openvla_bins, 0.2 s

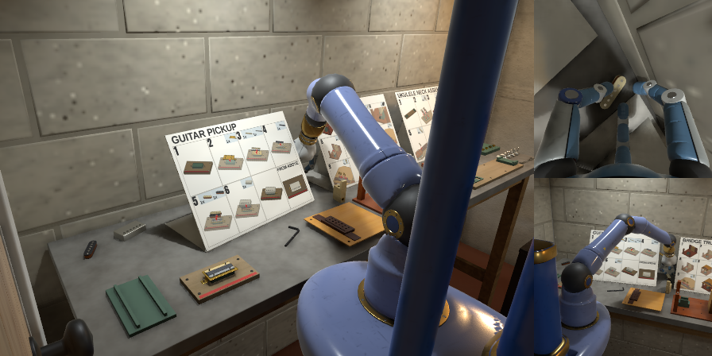R 95 -25 1345, -24 67 70, 42 -58 70, 33, tips 0 -24 146, 21 12 146, -21 12 146. Base. Camera 529, 2 -92 -38

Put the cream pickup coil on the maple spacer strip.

128 134 131 129 119 125 59 128 128 128 128 128 128 128 128 128 128 128 128
